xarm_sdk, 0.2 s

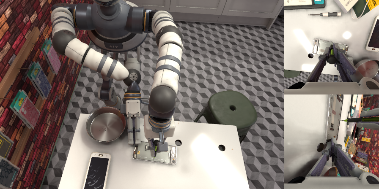R 579 156 23, 82 11 -55, 55 8 83, 0. L 630 233 90, 16 1 -99, 15 -99 2, 10. Camera 891 196 745, -59 -3 -81, -8 100 2
right.set_servo_cartesian([579.2, 155.8, 23.4, 123.7, 0.2, 97.9])
right.set_gripper_position(0)
left.set_servo_cartesian([629.6, 233.3, 89.6, 178.9, -9.0, 9.0])
left.set_gripper_position(74)

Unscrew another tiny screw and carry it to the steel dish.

right.set_servo_cartesian([579.2, 155.8, 20.4, 124.2, 0.3, 97.9])
left.set_servo_cartesian([629.6, 233.3, 87.6, 179.0, -9.1, 8.6])
left.set_gripper_position(2)
